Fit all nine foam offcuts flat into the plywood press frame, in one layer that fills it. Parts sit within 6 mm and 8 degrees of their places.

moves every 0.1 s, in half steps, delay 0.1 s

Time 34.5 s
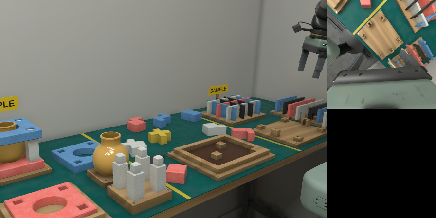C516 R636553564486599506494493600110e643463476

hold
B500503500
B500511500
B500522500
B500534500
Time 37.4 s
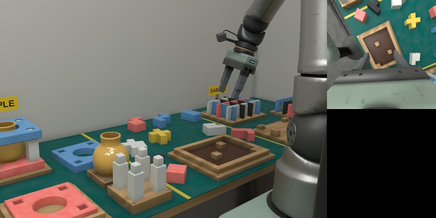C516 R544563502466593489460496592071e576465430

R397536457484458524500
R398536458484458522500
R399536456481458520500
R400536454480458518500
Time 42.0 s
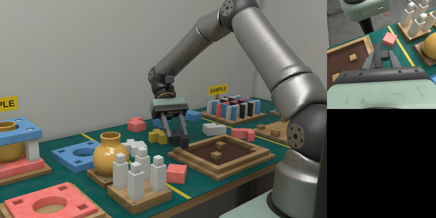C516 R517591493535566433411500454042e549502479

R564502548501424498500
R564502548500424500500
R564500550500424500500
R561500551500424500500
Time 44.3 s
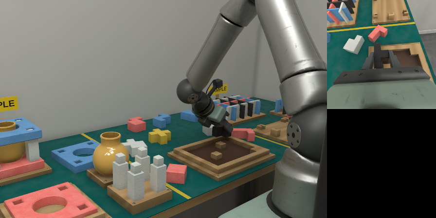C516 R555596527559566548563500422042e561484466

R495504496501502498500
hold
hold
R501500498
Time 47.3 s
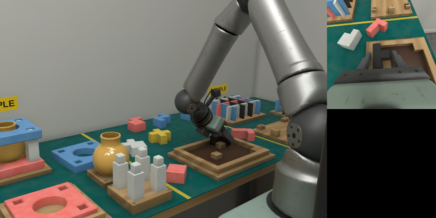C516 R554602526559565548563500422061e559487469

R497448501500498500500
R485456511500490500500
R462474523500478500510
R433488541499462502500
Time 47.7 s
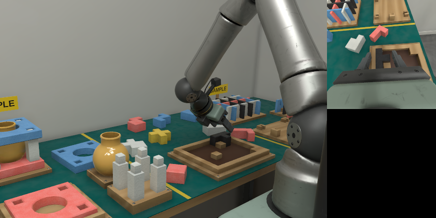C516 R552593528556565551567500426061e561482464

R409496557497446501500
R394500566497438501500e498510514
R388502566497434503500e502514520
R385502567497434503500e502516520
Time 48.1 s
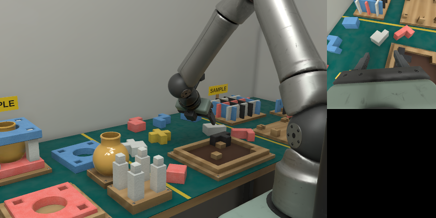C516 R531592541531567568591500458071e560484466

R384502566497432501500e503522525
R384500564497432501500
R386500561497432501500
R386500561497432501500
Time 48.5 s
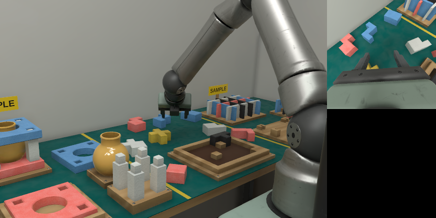C516 R506592555495569573600500508071e560490472

R392502557497436501500
R412502544497448501500
R435504531498462499500
R448504526500468500500e497536529
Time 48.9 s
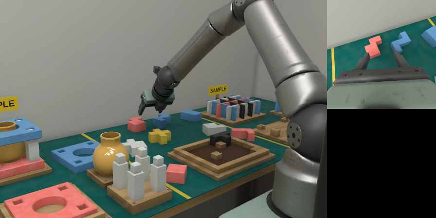C516 R486593565466570562588500548071e555497478

R450504527500470500500e531552550
R460512524500474500500e543564557
R466518518499480502500
R481514509499488502500
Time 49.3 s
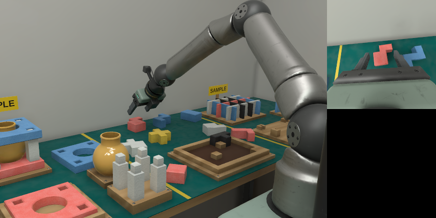C516 R475595571454571554576500565071e562510489

R496508505
hold
hold
hold
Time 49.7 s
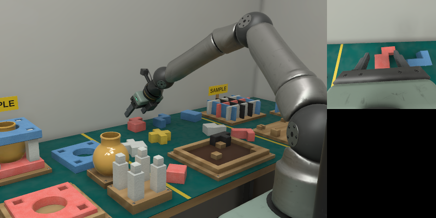C516 R474597572452571552574501567071e563512490

R499510497
R499520497501500498500
R498528499
R498532499
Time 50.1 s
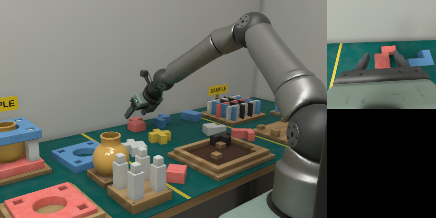C516 R474599571452571552574500568071e561512490

R500532500
R501524498
R502514501
R500506500
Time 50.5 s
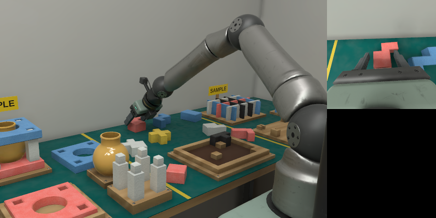C516 R474605571452571552574500567071e557514490

hold
hold
R500500500500500500470
hold
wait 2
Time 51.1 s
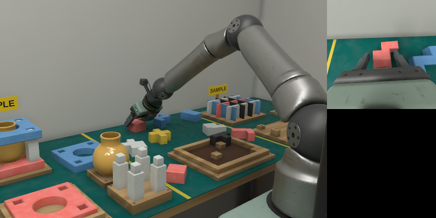C516 R474606571452571552574500567071e557514490

hold
hold
hold
hold
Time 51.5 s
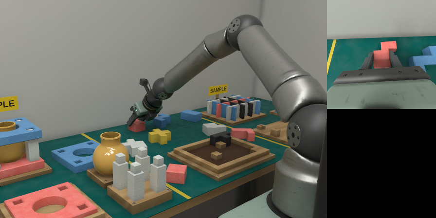C516 R474606571452571552574500567045e557514490

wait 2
R500500500500500500497
hold
R505494498500504500500
R513486495500512500500
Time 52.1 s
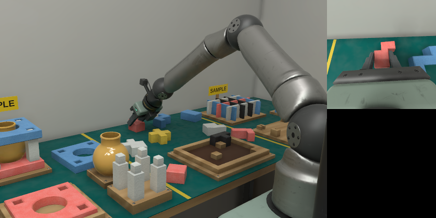C516 R474606571453571552574500567042e556513489

R524472488500522500500
R534460486500532500500e462438445
R544450484500538500500
R561446478500552500500
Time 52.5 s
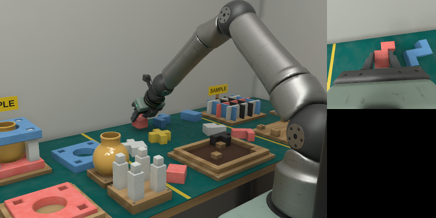C516 R480599568463571560585500552042e549500479

R574444468500564500500
R579460461500570500500
R582482460498570499500
R582496458498570499500
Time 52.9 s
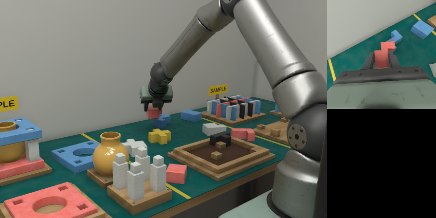C516 R496589562494570571600501508042e548490468

R583500457498572499500
R579502455498572499500
R580502453499570497500
R578504452499570497500e493508506
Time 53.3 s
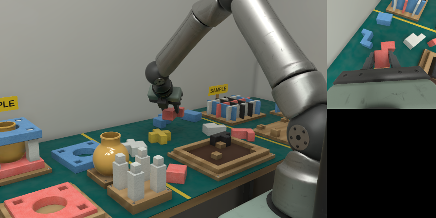C516 R514588552530571564590501457042e544489465

R577504450498572499500
R577504450497572501500
R576502447498572499500
R574504446498572499500
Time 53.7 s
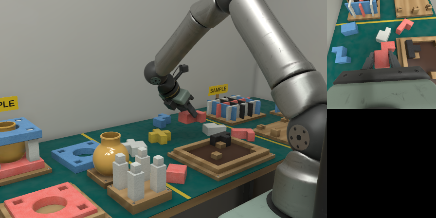C516 R531588542558571540556501417042e544490467

R572504448497570501500
R570502447497570501500
R568502446498570499500
R566502445498570499500
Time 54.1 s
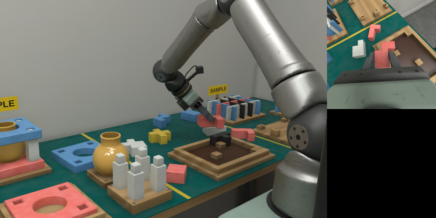C516 R546588530570571505506501400042e548491470

R567502448498570499500
R565502449497570501500
R560502449499570502500
R557502452500566500500
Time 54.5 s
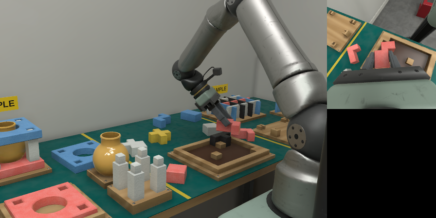C516 R561589518562571468454500411042e555491473

R551506456498558499500e545500512
R536514470498542499500
R522518483500526500500
R508516492500512500500
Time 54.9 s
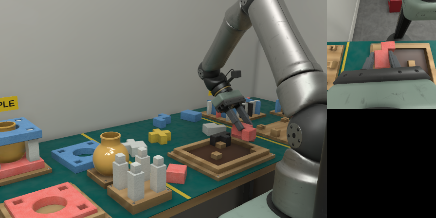C516 R570591510546571446424500435042e562492475

R503510497
hold
hold
hold
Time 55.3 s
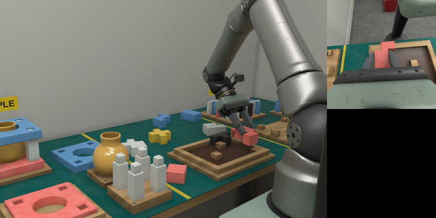C516 R571593510544571445422500437042e563492475

R497504501
R497508501
R498516499
R500522500
R500528500
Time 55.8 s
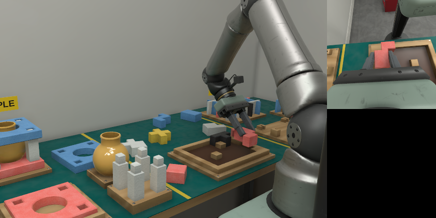C516 R571595510544571445422500437042e562494477

R500532500
R500528500
R500522500
R500514500
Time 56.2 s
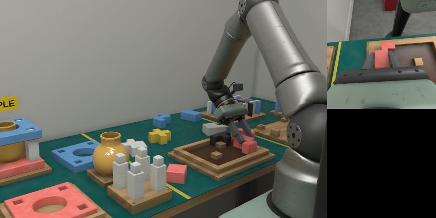C516 R571601510544571445422500437042e561497479

R500508500
hold
hold
hold
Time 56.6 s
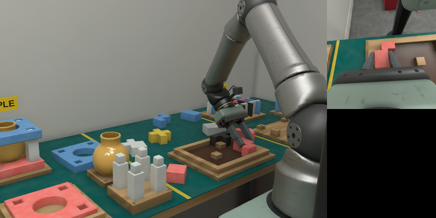C516 R571603510544571445422500437042e561498480

R500500500500500500520
hold
hold
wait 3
R500490500
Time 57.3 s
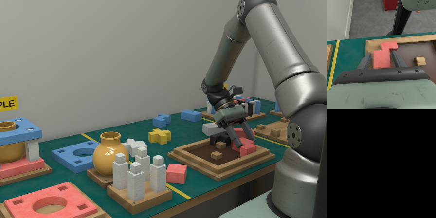C516 R571603510544571445422500437062e561498480

R500478500
R498460504500498500500
R496450516500492500500
R488460545499476497500
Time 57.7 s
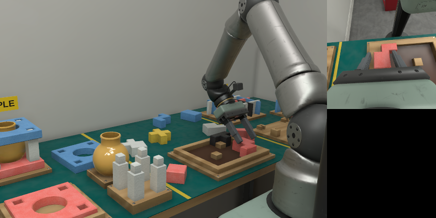C516 R570597510545571446423500436062e561494477

R477478577495460496536
R466494603494446493500
R464498617497438492500
R460500626497434492500
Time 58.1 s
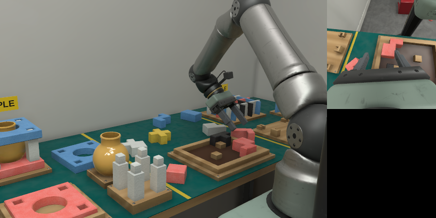C516 R565592529563568462448500415098e553503482

R458500628497434492500
R457500629499432491500
R454500630501432492500
R454500630501432492500
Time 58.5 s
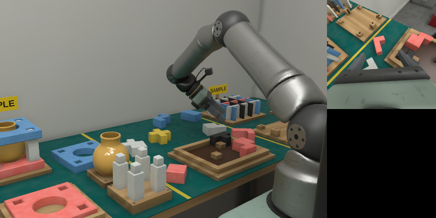C516 R556592557578563496495500400098e544516486

R452500632503432493500
R450498631504432491500
R448500630506432492500
R447504627505434493500e503542514
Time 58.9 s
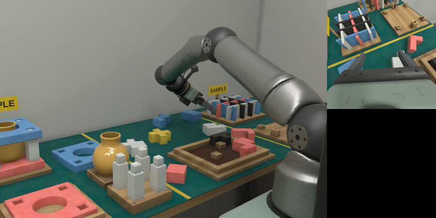C516 R545591585574558535543499410098e539526489

R452508616507438494500
R463518589506452496500
R474524556503468497500
R488522530503484499500
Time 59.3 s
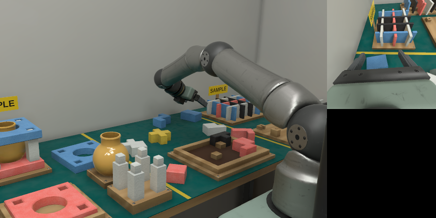C516 R536594606557554563574500433098e540535492

R495514511502494501500
hold
hold
hold
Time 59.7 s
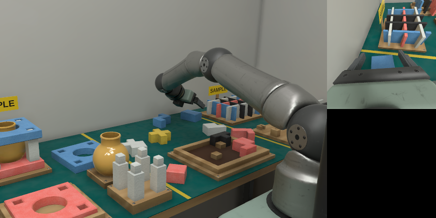C516 R535596609554553566578500437098e540536493

R500510500
R498520499498500499500
R498530499
R498532499
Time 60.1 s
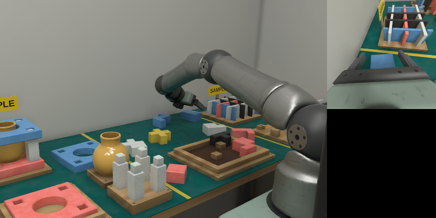C516 R535600609554553565578499437098e540539493

R500532500
R500524500
R500516500
R500508500
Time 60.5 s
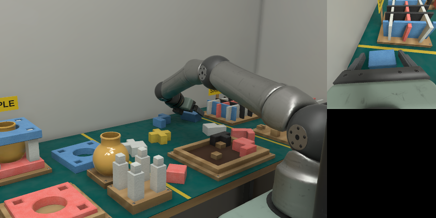C516 R535605609554553565578499437098e539543494

hold
hold
R499500502500500500465
hold
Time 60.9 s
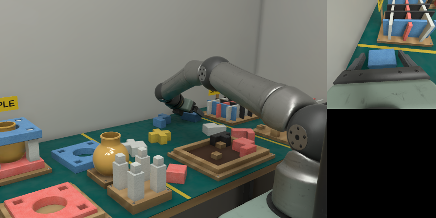C516 R535606609554553565578499437080e539543494

R500500500
hold
hold
hold
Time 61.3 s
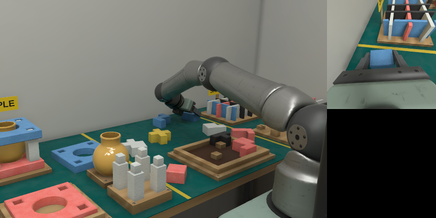C516 R535606609554553565578499437065e539543494

hold
hold
R501494492500504500500
R505484478500510500497
R509460447500522500496
